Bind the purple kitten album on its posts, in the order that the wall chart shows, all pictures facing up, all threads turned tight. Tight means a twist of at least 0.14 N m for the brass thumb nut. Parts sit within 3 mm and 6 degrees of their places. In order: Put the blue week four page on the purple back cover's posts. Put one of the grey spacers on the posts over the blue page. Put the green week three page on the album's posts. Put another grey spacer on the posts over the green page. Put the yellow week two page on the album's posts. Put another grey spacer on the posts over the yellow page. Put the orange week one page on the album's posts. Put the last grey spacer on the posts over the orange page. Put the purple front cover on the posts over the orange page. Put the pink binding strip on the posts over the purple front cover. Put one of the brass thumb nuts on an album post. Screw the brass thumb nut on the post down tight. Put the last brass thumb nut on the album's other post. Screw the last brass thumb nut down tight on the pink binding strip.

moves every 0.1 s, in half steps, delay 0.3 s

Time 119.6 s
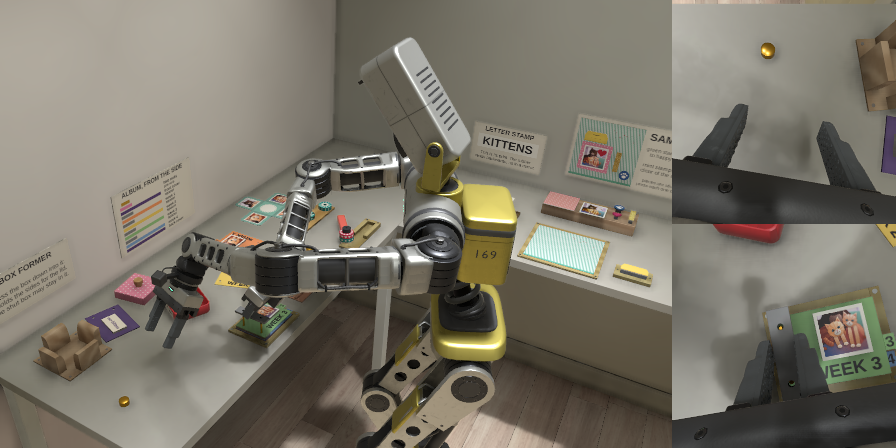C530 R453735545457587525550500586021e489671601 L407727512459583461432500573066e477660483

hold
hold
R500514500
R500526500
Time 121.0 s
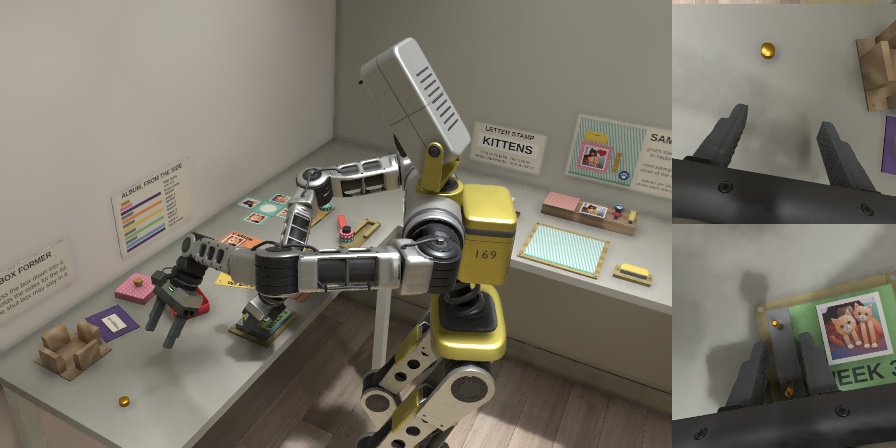C530 R453744545458587524550500587030e490677600 L407727512459583461432500573066e477660483

R498424513500498500500
R492438540502492501500
R485464572502488504540e499462577
R479484595502484504540e506470598
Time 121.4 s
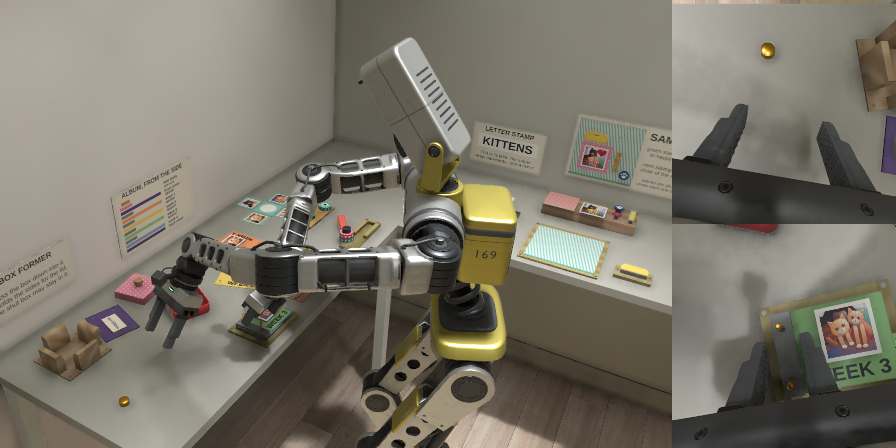C530 R453735546458587524550501587030e489670603 L407727512459583461432500573066e477660483

R479496606502482504532
R478500611502482504500
R477498610504482505500
R478500608504482505500
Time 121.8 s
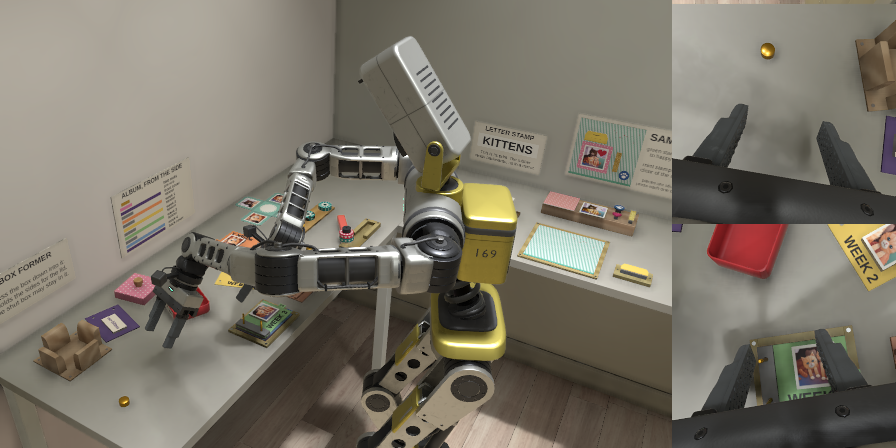C530 R449727562453586520541501591074e490664623 L407727512459583461432500573066e477661483

R479504606501482506500e550490597
R479518606501482506500e554496587
R480530597502482504500
R486536570501488503500
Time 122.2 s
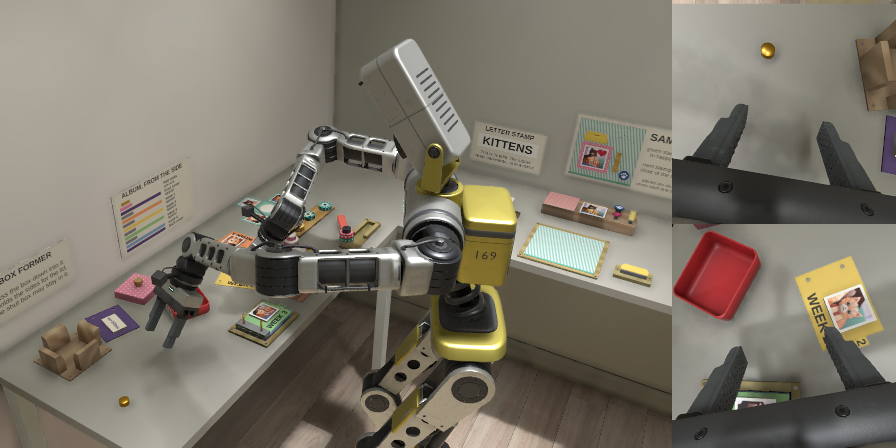C530 R445727586447584515527500596074e500662646 L407727512459583461432500573066e477660483

R490528539501494503500
R496516517
hold
hold
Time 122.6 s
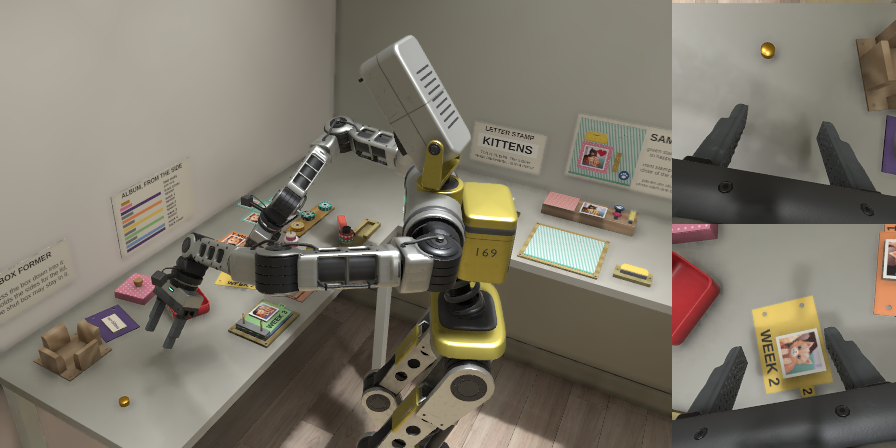C530 R441733604444582510517500599074e508664657 L407727512459583461432500573066e477660483

hold
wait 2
R501500498
hold
hold
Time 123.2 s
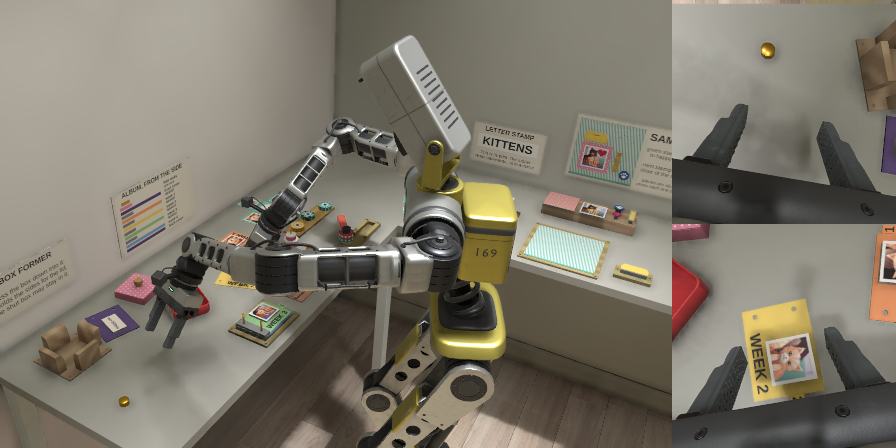C530 R441735606443582509516500599074e509665658 L407727512459583461432500573066e477660483

hold
R496506499500500500493
R490514500500502500500
R493528500
R498540499
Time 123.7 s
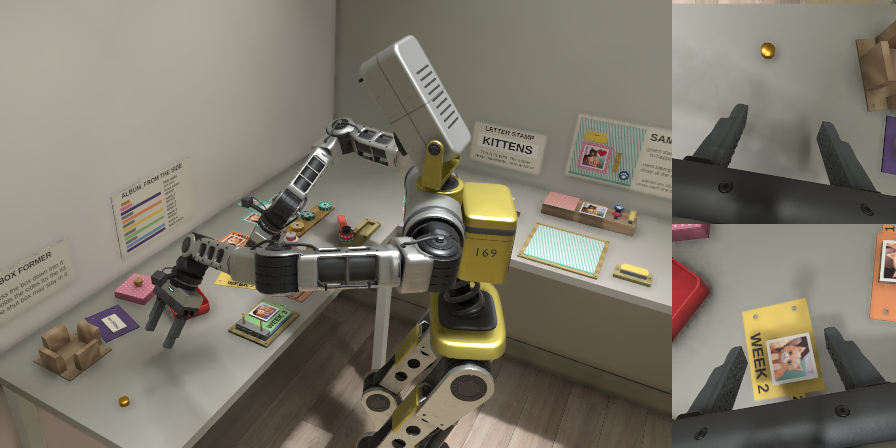C530 R441735606443582509516500599074e509665657 L407727512459583461432500573066e477660483

R502546501
R502544501e496520492
R500532500e494512491
R498518499
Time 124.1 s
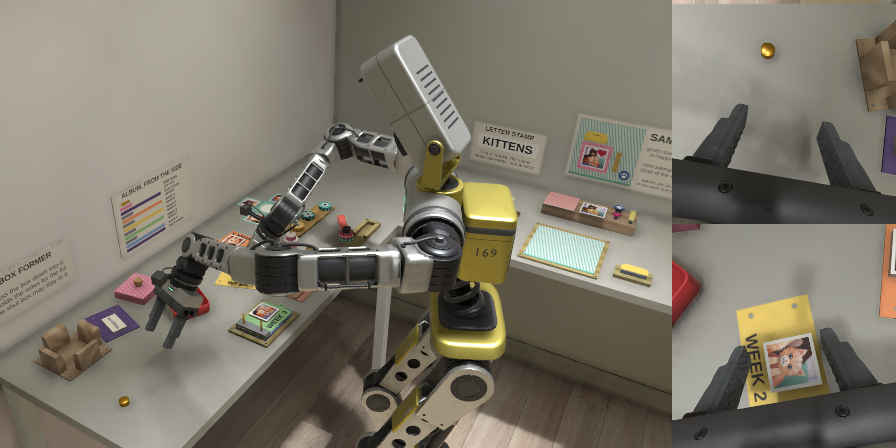C530 R440742605443582510517500599067e507668656 L407727512459583461432500573066e477660483

hold
hold
R500500500
hold
